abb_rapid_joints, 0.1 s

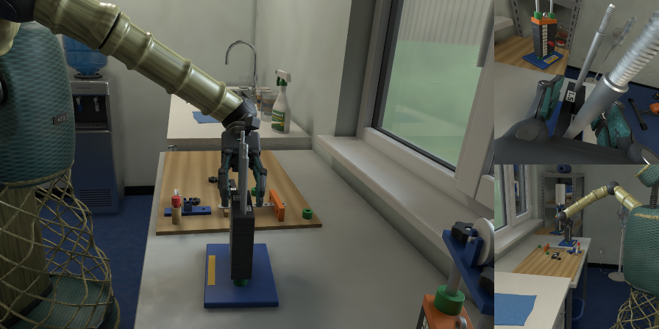R joints 122 22 37 89 70 92 128, 902 -344 195, 30 -84 -45, -94 -34 0, 54. Torso joints 620. Base. Camera 1065 -972 494, -23 91 -35, 97 26 4
MoveAbsJ [122.1,22.5,37.2,89.0,70.4,91.7,128.3], vmax, fine, tool0;
g_MoveTo 53.9;
Set_torso [619.6];
Set_base [0.0,0.0,0.0];

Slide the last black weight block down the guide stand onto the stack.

MoveAbsJ [124.6,22.7,37.9,88.9,71.5,92.6,125.9], vmax, fine, tool0;
